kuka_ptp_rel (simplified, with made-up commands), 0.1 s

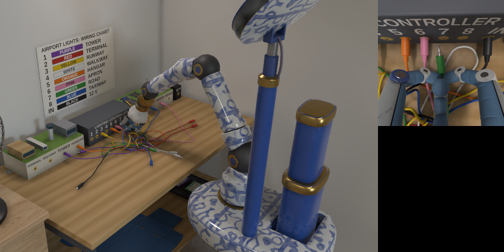R joints 17 33 10 95 -2 26 112, 657 -81 20, 45 1 -89, -46 -86 -24, 11, tips 0 -8 131, 10 7 131, 18 -11 96. Torso joints 392. Base. Camera -513 1217 960, 49 -74 -46, -82 -57 4

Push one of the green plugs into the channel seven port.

PTP_REL {A1 -0.41, A2 0.61, A3 -0.38, A4 -1.57, A5 -0.20, A6 1.99, A7 0.27}
GRIP(7.5)
